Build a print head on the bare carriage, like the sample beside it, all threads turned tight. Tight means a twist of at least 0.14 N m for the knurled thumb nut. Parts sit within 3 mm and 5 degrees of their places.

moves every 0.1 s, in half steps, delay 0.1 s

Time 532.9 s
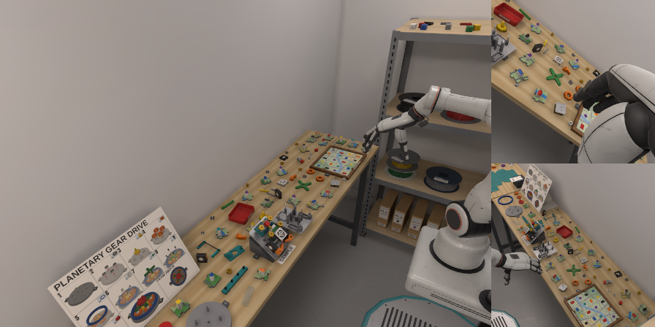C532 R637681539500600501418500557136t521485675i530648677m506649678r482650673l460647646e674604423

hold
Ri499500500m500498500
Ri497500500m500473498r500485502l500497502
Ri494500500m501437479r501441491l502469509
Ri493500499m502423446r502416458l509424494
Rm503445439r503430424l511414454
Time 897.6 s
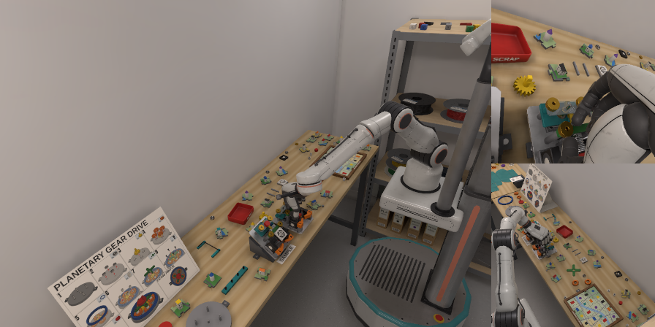C532 R531732513500600500477500597011t523542656i525587656m509561602r486557591l469555582e631631524

R474498501i500501501
R471500498t504505498
R479498488t505508497
R496500471t505510497
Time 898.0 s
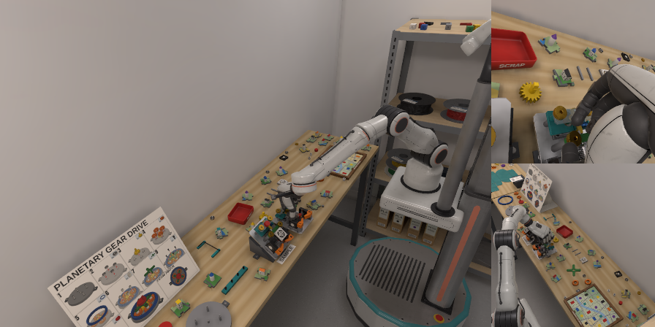C532 R526732511500600500477500597012t524541655i525588657m508561604r486557592l470555583e628635522

R512498468t503508498
R523498485t500501500
R529498502t499498501i500499499r500500501l500500501
R535498504t498497501i500497498
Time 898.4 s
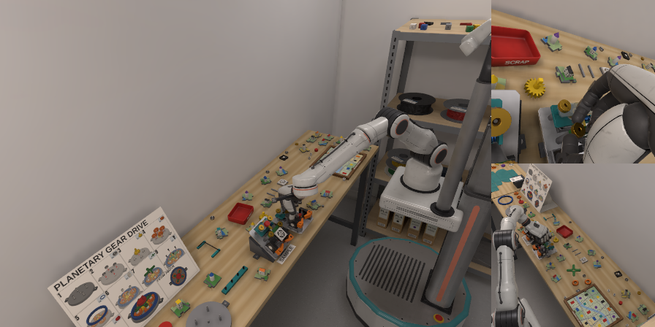C532 R529733508500600500477500597008t526547654i525592658m508561604r486557593l470555584e630634521

R525498514i500495498
R507498533i500495498
R489498534
R481498516i500499500m500501501
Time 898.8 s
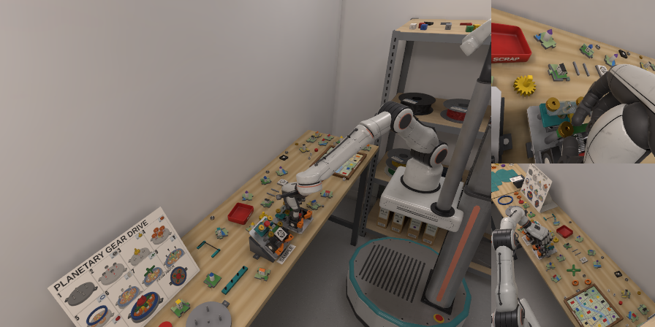C532 R531732513500600500477500597011t523543655i525588656m508561604r486557593l469555584e631631524

R474498501i500500501
R471500498t504505499
R478500490t505507498
R496500471t505509497i500500499
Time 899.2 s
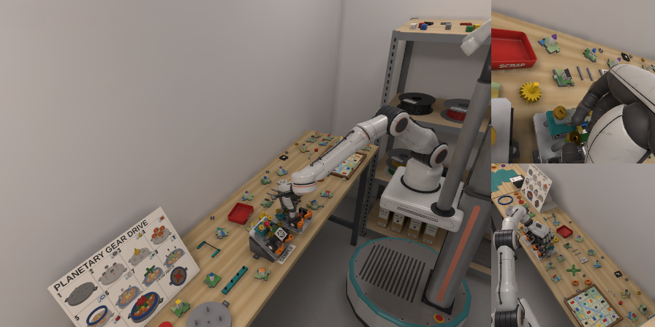C532 R526732511500600500477500597012t524541656i525588657m509562605r486557593l469555584e628635522

R512498468t503508497i500500499
R523496485t500502499
R529498502t498498501
R535498504i500497499
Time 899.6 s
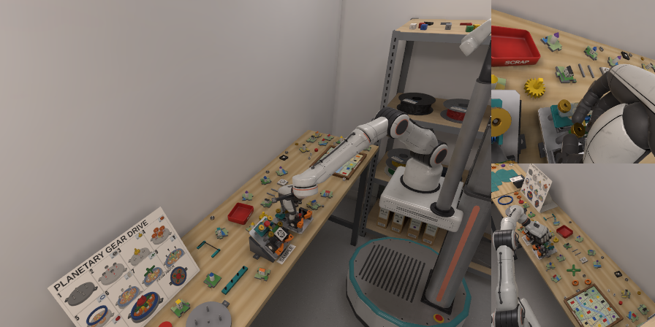C532 R529732508500600500477500597008t526547654i525592657m509562605r486557593l469555584e630634521

R525498514i500495499
R507498533
R489498536
R481498516i500499500
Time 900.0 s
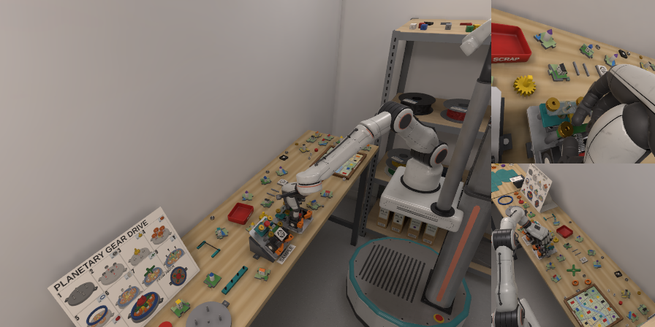C532 R531732513500600500477500597011t523542655i525588657m509562605r486557593l469555584e631631524

R475498499i500501500
R471500498t504505499
R478500490t506507498
R496500471t505509497
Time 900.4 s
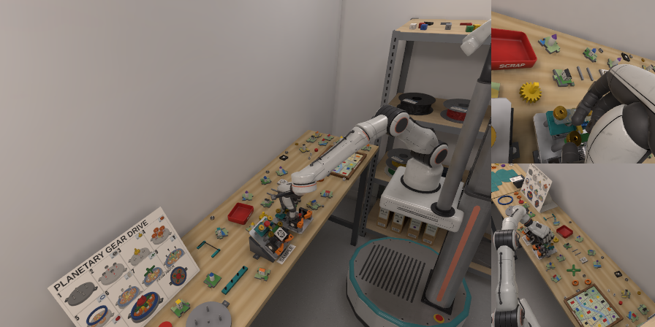C532 R526732511500600500477500597013t524541656i525589657m509562605r486557593l469555584e628635522

R513498466t503508497i500499500
R523496485t500502499
R530498505t499498501
R535500504t498497501
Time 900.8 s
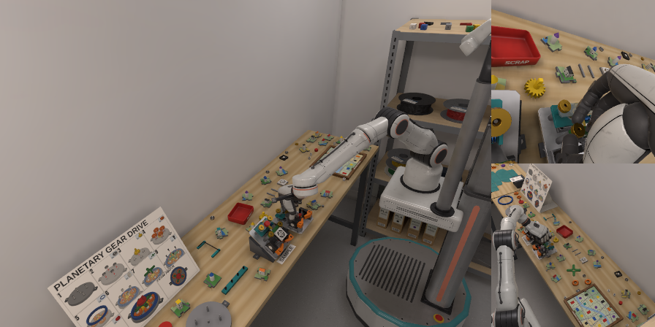C532 R529732509500600500477500597008t526547654i525591658m509562605r486557593l469555584e630634521

R525498514i500496499
R507498533i500495498
R489498534i500497499
R481498516i500500499
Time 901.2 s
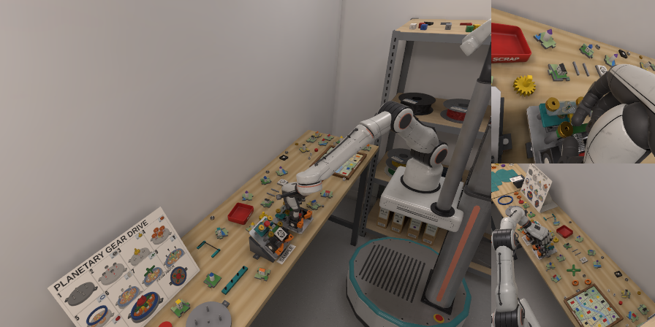C532 R531732513500600500477500597011t523542655i525588656m509562605r486557593l469555584e631631524

R474498501i500501500m500500501
R471500498t504505499
R479500488t505508499
R494500470t505510498
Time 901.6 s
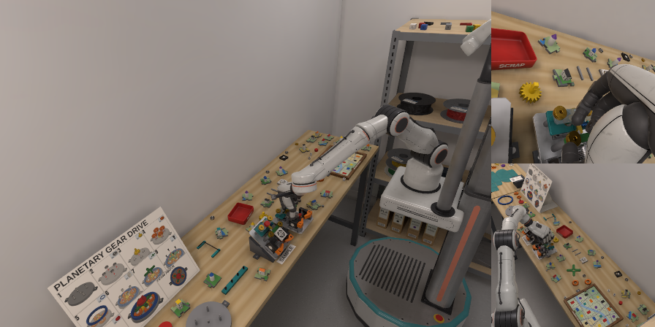C532 R526732511500600500477500597012t524541656i525589656m509562605r486557593l469555584e628635522

R512498468t503508498
R525498486t500501499
R531498503t499498500
R533498504t498497501i500496500
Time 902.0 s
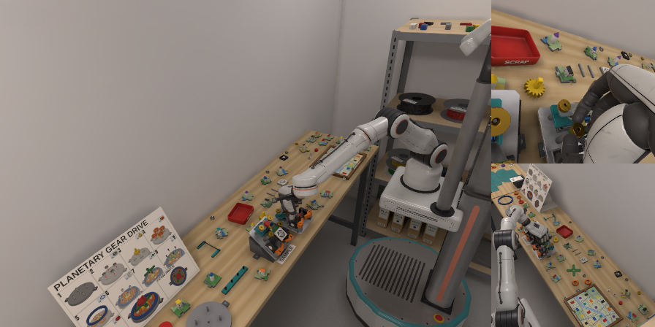C532 R530733509500600500477500597008t526547654i525592657m509562606r486557593l469555584e630634521

R525498501i500495499
R515498499t499499500
Ri500495498
hold
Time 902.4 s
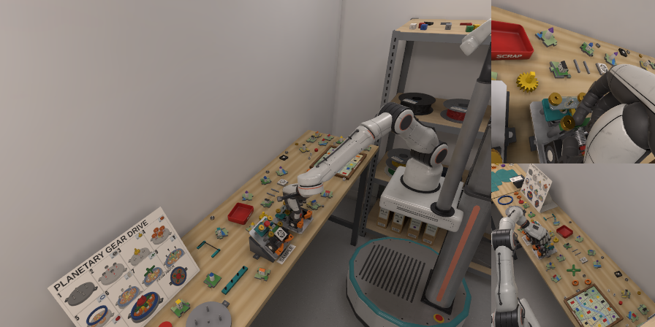C532 R533732509500600500478500597009t524545654i525590657m509562605r486557593l469555584e632631522

hold
R497498520
R490498539
R483498528i500499499
R477498504i500501500
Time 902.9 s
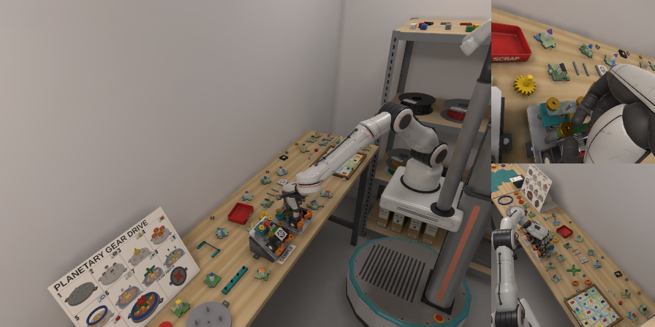C532 R531732513500600500478500597011t523542655i525587656m509562605r486557593l469555584e631631524

R472498496
R472498496t505506499i500501501
R486500480t505508498
R504500465t504508498
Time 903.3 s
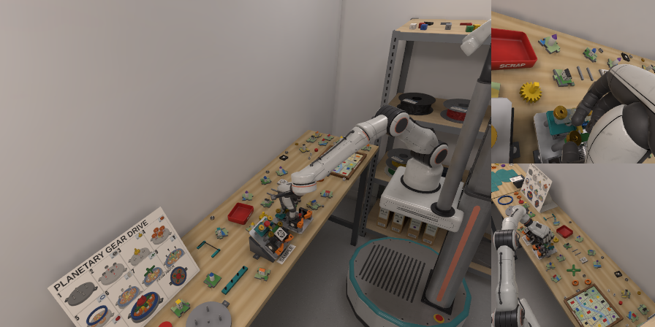C532 R526732511500600500477500597012t524542656i525588656m509562606r486557593l469555584e628636522

R521498474t501504499
R527496495t499499500
R532498506
R531498507i500495498
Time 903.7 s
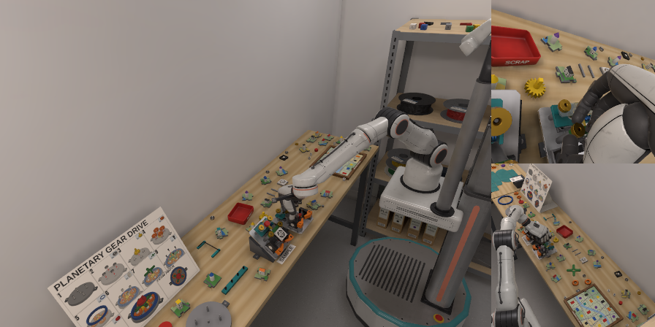C532 R529732508500600500477500597009t525547654i525592658m509562606r486557593l469555584e630633521

R518498522
R499498536i500495498
R483498528i500499499
R478498507i500501500
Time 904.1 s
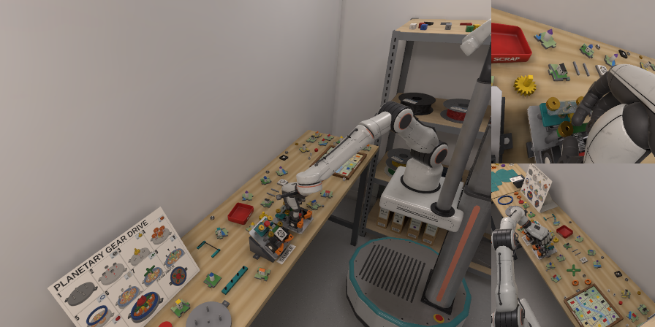C532 R531732513500600500477500597011t524543655i525588656m509562605r486557593l469555584e631631524

R473500498i500501500
R472500496
R486502480t505507499
R504500465t503508498
